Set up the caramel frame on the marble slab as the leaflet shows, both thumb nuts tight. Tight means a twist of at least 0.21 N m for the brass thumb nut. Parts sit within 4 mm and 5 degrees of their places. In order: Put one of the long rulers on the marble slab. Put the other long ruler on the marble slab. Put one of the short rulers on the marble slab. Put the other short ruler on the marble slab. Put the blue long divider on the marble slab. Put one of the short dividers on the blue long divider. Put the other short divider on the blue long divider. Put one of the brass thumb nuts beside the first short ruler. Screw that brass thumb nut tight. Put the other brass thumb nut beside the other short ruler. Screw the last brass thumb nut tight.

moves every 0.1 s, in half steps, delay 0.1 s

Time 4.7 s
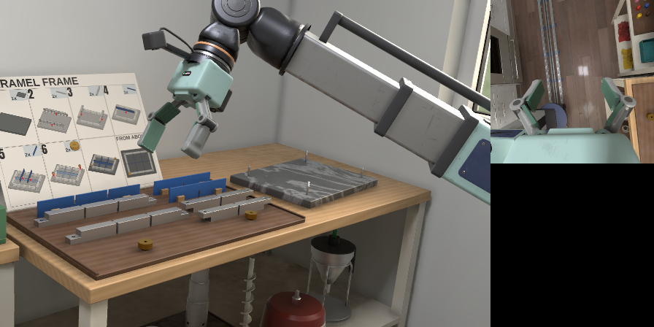C515 R475560475467582453437518575096e516523497

R532500532 B500518500
R532500532 B500518500
R532500532 B500518500
R532500532 B500519500
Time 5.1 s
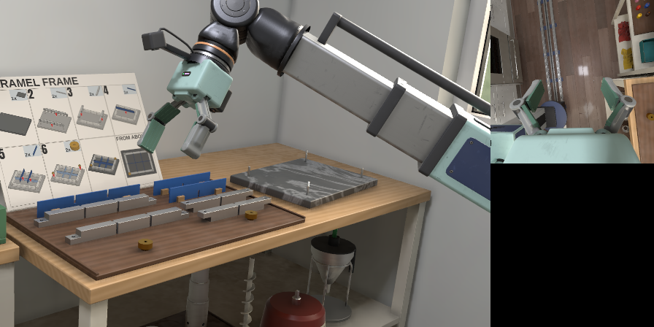C515 R475560475467582452437518575096e516523496

R532500532 B500519500
R532500532 B499518500
R532500532 B499518500
R534500532 B500518500
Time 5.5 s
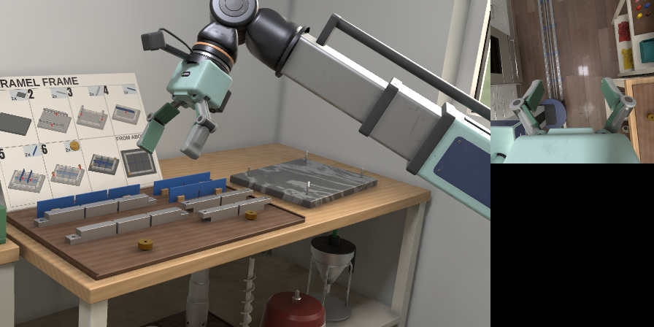C515 R475559474467582453437518575096e515524495

R530502532 B501518500
R533500530 B500517500
R532500532 B499517500
R531500530 B500517500
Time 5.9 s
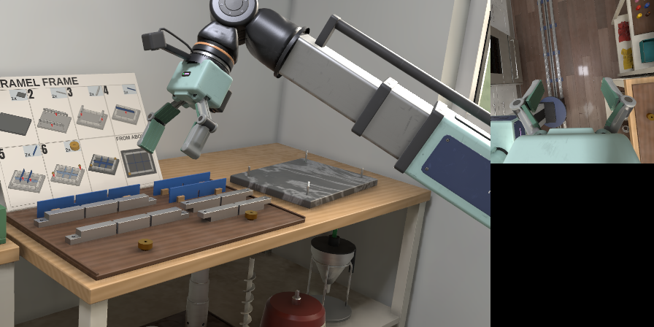C515 R475560474467582452437518575096e515524494

R530502532 B501518500
R528502532 B500517500
R531500528 B499517500
R531500530 B500516500
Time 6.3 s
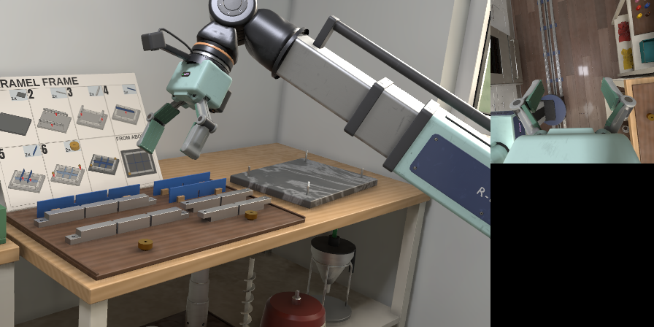C515 R475560474467582453437518575096e514524493

R529500530 B500516500
R527500527 B500516500
R529498526 B500516500
R525500527 B500515500
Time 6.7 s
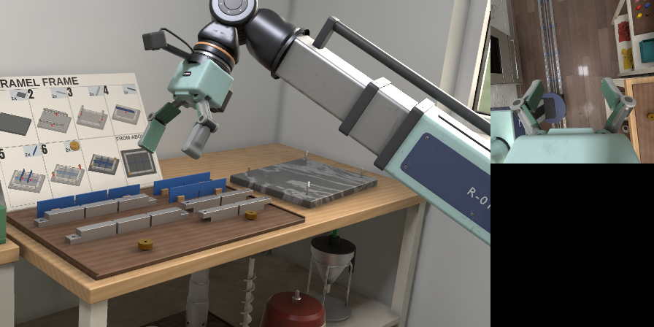C515 R474560475467582453437518575096e514524492

R527500525 B500515500
R527500527 B500514500
R525500525 B500514500
R525500525 B500514500
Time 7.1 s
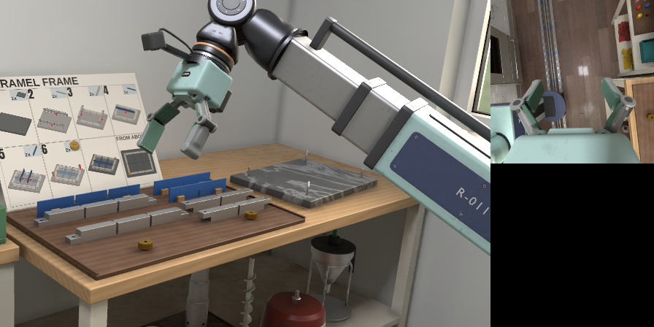C515 R475560475467582452437518575096e513524492

R525500525 B500514500
R523500523 B500513500
R523500523 B500512501
R522500521 B500512500
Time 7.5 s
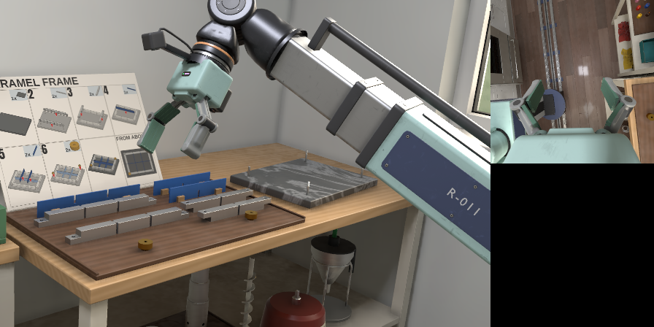C515 R475560475467582453437518575096e513524491

R520500520 B500512500
R520500519 B500511500
R520500520 B500510500
R520500519 B500510500
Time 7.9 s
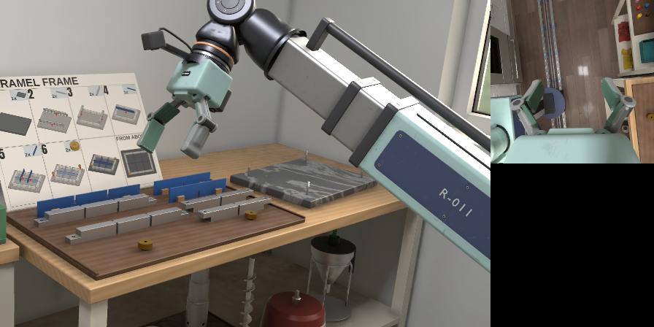C515 R475560475467582453436518575096e512524490

R516502516 B500510500
R516502516 B500509500
R516500516 B500508500
R514500516 B500508500
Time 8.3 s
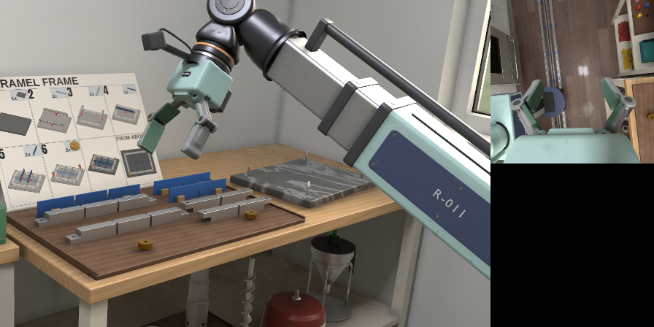C515 R475560475467582453437518575096e512525490

R513500512 B500508500
R513500512 B500507500
R513500512 B500506500
R511500511 B500506500
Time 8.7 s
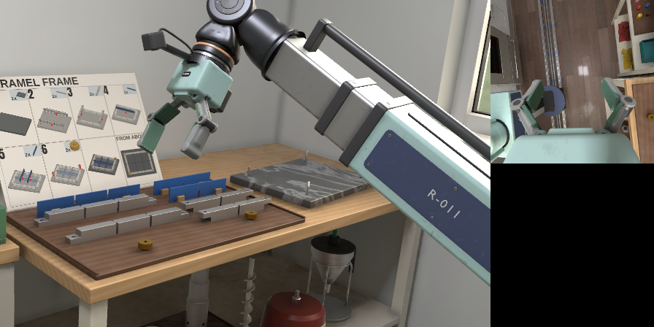C515 R475560475467582452436518575096e512525489

R509500509 B500505500
R507500509 B500505500
R509500509 B500504500
B500503500
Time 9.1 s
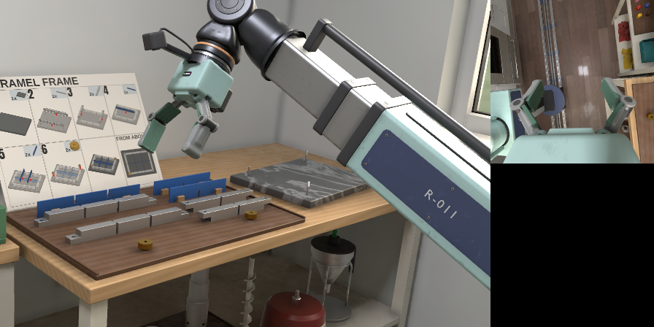C515 R475560475467582452436518575096e512525489

R505500505 B500503500
R505500505
B500502500
hold
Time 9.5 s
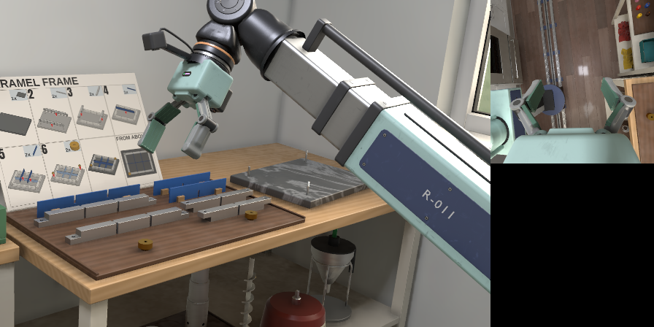C515 R475560475467582453436518575096e512525489

R502500502
hold
hold
hold
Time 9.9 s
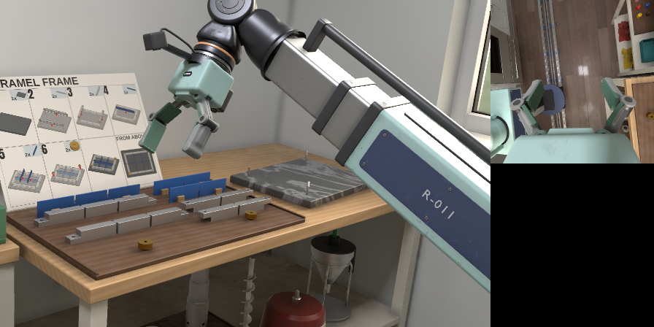C515 R475560475467582453436518575096e512525489

hold
R490506533526480515460
R482512566554458533460
R475516594576440541460
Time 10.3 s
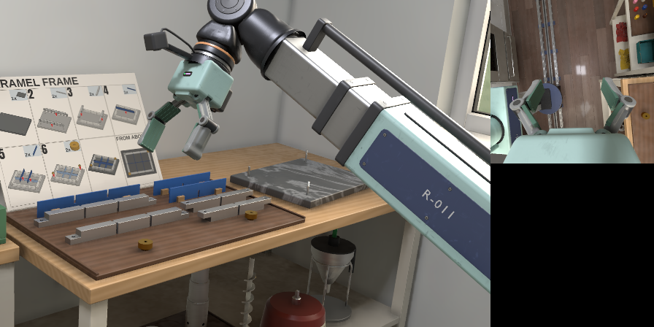C515 R474561479465584459429505570086e512524490

R473516604586434541460
R471516605590430535475
R471516605593430529500
R471516605594428521500
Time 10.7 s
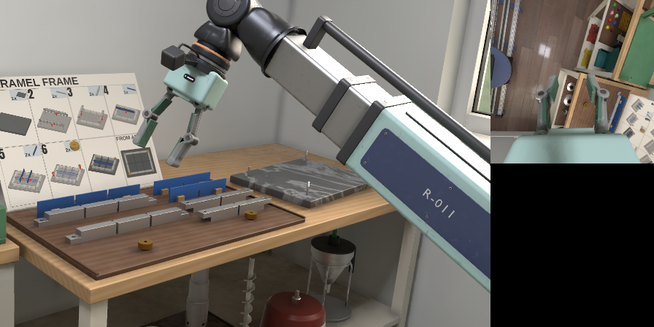C515 R469563496456589487413461530038e512524491

R471516605593428513500
R471518609593426501500
R471520609592426491500
R471522611587424478500
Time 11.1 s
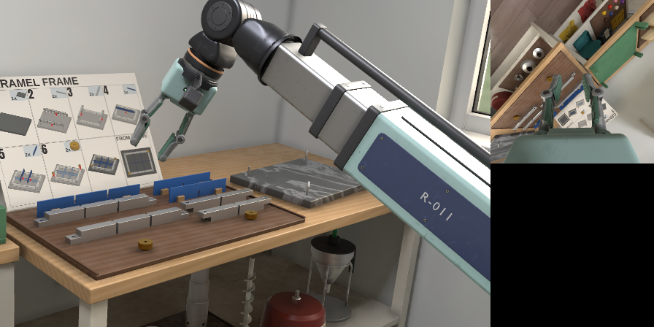C515 R464566514452587514415458470038e510528493

R471526611583422466500
R470528613576422453500
R472530614567422444500
R473530612556422432500
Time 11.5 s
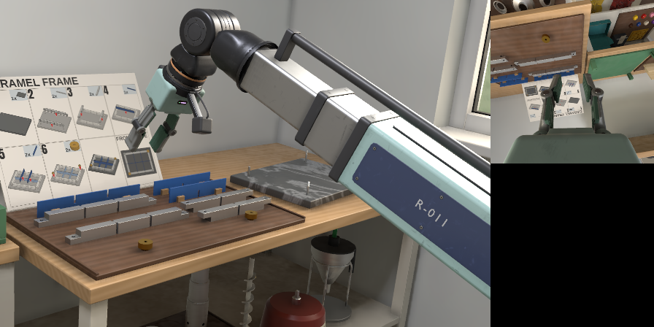C515 R460570530459586531431493428038e503531497

R473532610547422425500
R473534606534424417500
R476536602525426412500
R478536600513428409500
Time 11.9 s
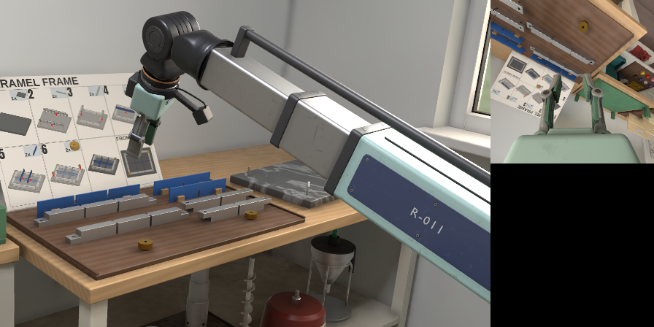C515 R455576550484590541482539409038e483533513

R478536598505428406500
R478536598495428405500
R478536598487430406500
R478534598481432407500
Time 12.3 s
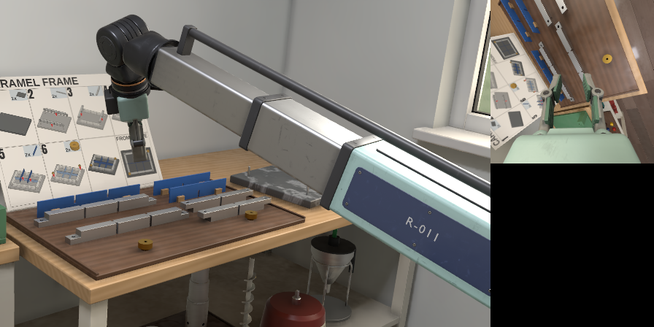C515 R452582565512590542534536413038e467536524

R479532592476436411500
R484524567482456435500
R490512535488476464500
R499504510
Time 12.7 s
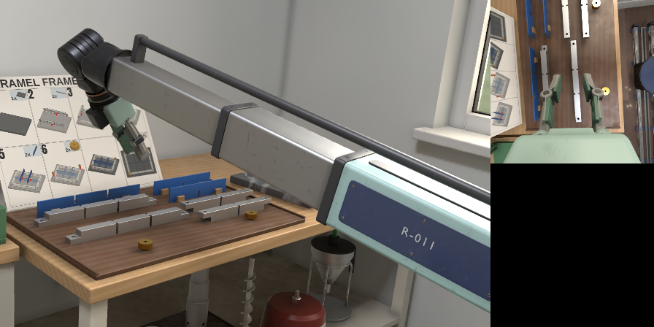C515 R448587579540582540570501429038e445545541

hold
hold
hold
hold
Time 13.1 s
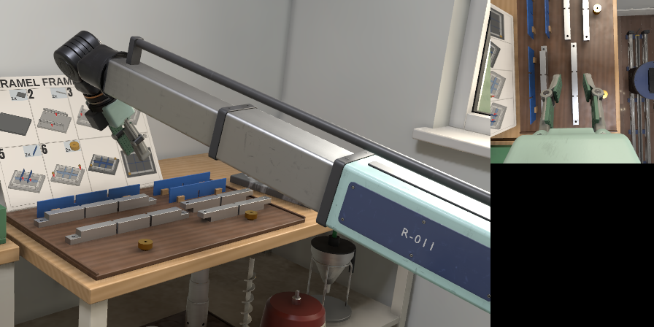C515 R449587579541582540571499429038e445545542

hold
hold
R500548498
R501594494502500500500
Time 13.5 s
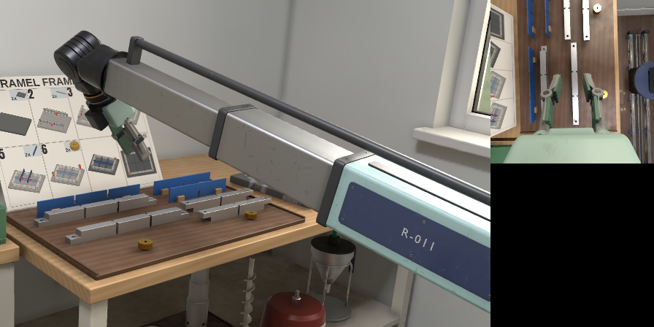C515 R449587579541582540571500429038e445545542

R501636492
R501638490
R503598492
R500552496
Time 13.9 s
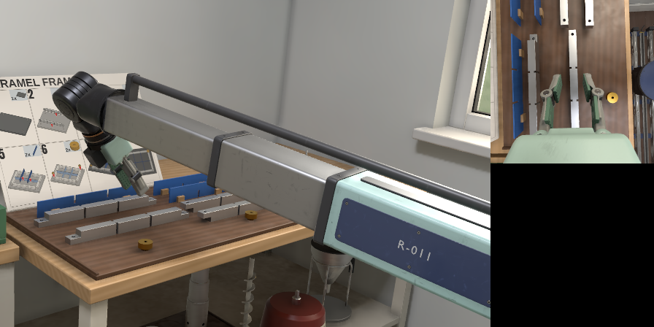C515 R449607578541582541571500429038e446561540

R500516498
hold
hold
hold
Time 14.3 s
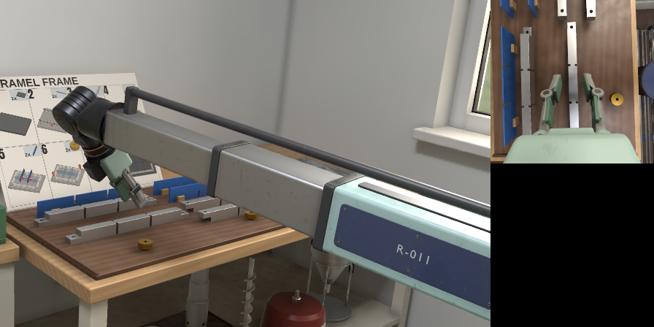C515 R449612578541582541571500429038e446567540

hold
hold
hold
R500518500
